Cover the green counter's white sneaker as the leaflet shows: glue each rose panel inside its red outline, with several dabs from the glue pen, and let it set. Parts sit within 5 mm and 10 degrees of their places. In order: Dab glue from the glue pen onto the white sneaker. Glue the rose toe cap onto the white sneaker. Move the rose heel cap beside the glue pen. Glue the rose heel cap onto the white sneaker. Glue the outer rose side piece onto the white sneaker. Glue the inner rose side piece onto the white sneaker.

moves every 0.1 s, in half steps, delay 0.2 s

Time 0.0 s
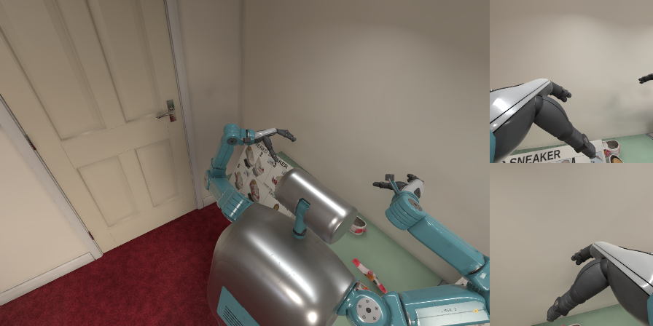C541 R627648403492551586598487516096t515488623i521606624m504606625e656658315 L543658457574559467438541433096t515512623i521394624m504394625e470709464

hold
R500498500 L500498500
R498490499e499494502 L498490499e491488495
R498480499e498488503 L498480499e485478490
R497472498e496480499 L497472498e485470490
R497466498e493474497 L498466499e485464490
R498458499e491466495 L500460500500500500500e483454489
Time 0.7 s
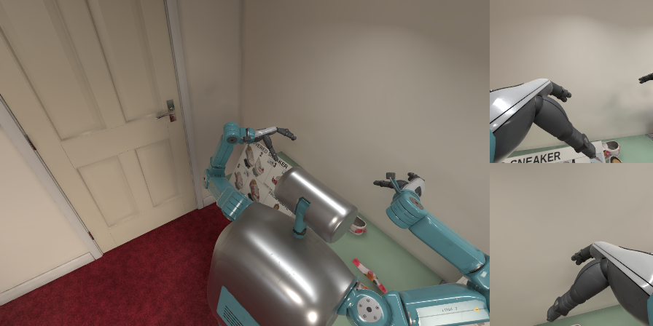C541 R627645403492551586598487516096t515488623i521606624m504606625e655656315 L543655457574559467438541433096t515512623i521394624m504394625e468707463

R498450499501500498500e491462495 L498450499e480446489
R500444500e490458497 L498444499e481440492
R500450500e491460495 L500450500e485446490
R500456500e491460493 L500456500e488452490
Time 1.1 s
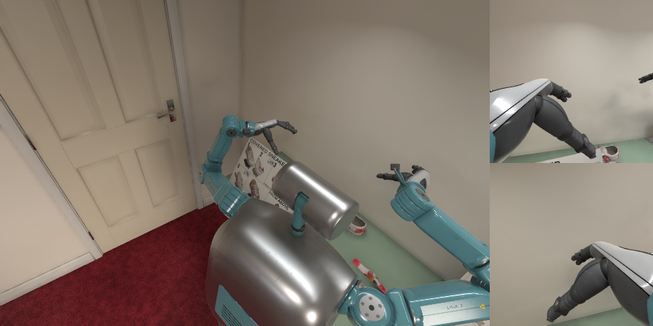C541 R626636403492551586598487516096t515488623i521606624m504606625e653649315 L543646457574559467438541434096t515512623i521394624m504394625e464696461

R500458500e491462493 L500458500501500498500e490456490
R500458500e492462494 L500458500e491456493
R500464500e492466494 L500464500e493460492
R502464501e494466495 L500462500e493458492
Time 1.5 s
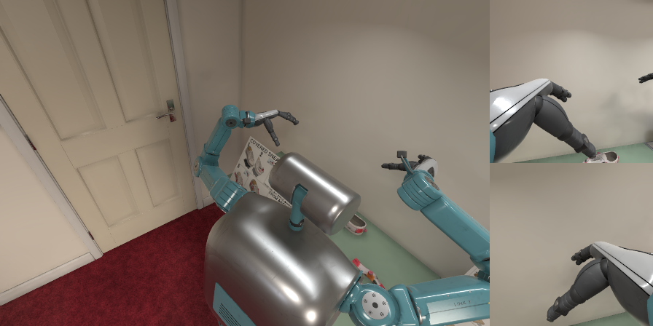C541 R626626402492550586598487516096t515488623i521606624m504606625e651641313 L543636457574559467438542434096t515512623i521394624m504394625e461685459

R500458500e493462497 L500458500e491452493
R500456500e493462497 L500458500e491452493
R500460500e494462495 L500460500e493456492
R500460500e492460494 L502458501e493454492
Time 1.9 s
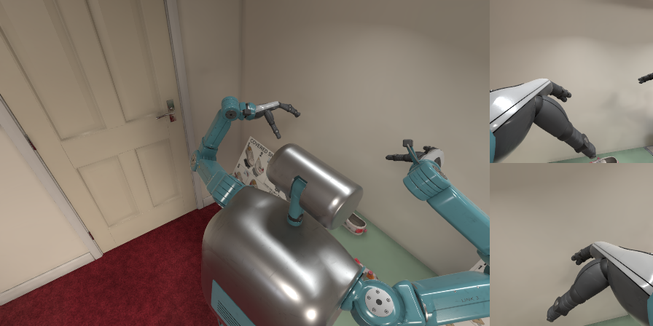C541 R626617403493550586598487516096t515488623i521606624m504606625e650633312 L543627457574558467438542434096t515512623i521394624m504394625e459676457

R501456498e492458494 L502456501e492452494
R502458501e494460495 L500458500e494454495
R502462501e494464495 L500462500e495458493
R500460500e495462496 L500460500e494456495
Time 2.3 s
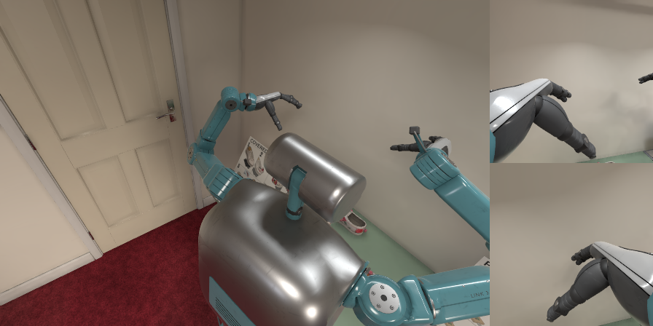C541 R627608402493550586598487516096t515488623i521606624m504606625e648624311 L543618457574558467438542434096t515512623i521394624m504394625e458665456

R500460500e494464498 L500460500e494456495
R500464500e494464498 L500462500e495458496
R502466501e495466496 L502466501e497462495
R502464501e495464496 L502464501e495460493
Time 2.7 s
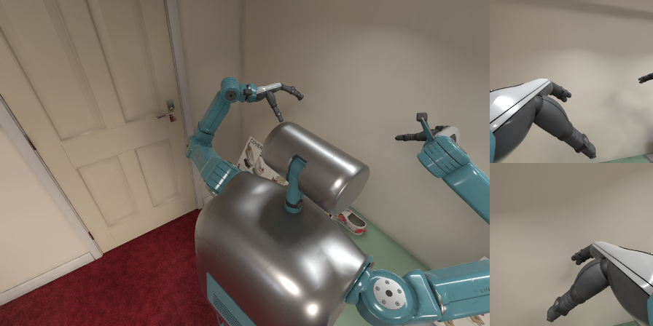C541 R627599403493550586598487516096t515488623i521606624m504606625e647616310 L543610457574558467438542434096t515512623i521394624m504394625e456656455

R500458500e494460498 L500460500e494454495
R500460500e496462499 L500460500e495454496
R500462500499500502500e496464499 L500460500e495456496
R502462501e496464499 L502462501499500502500e495458496
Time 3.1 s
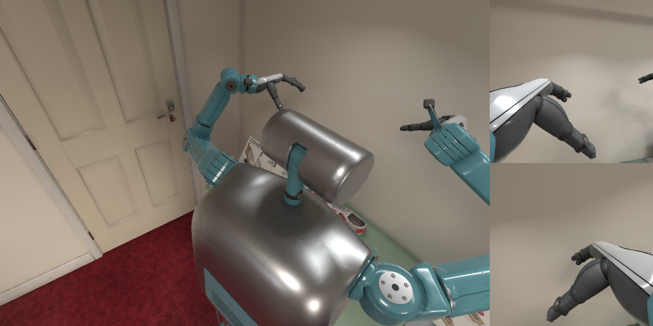C541 R627591403493550586598487516096t515488623i521606624m504606625e646608310 L543601457574558467438542434096t515512623i521394624m504394625e455647453

R502462501e497462498 L502462501e495456496
R500460500e497462498 L499460502e494456495
R500464500e497464498 L499464502e492460494
R500472500e498468496 L500472500e495468493
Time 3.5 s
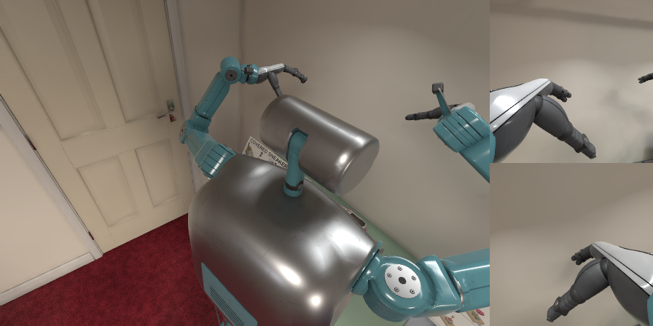C541 R627583403492551586598487516096t515488623i521606624m504606625e645600309 L543593457574559467437541434096t515512623i521394624m504394625e454638453

R502480501e498478499 L502480501e495476493
R502488501 L502488501e497484498
Le496492499
hold
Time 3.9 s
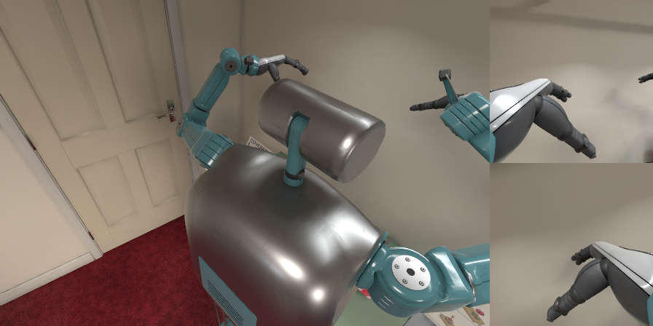C541 R627576403492551586598487516096t515488623i521606624m504606625e644594309 L543587457574559467437541434096t515512623i521394624m504394625e453630451

hold
hold
hold
R496502502500498503500
R488508506503492510500
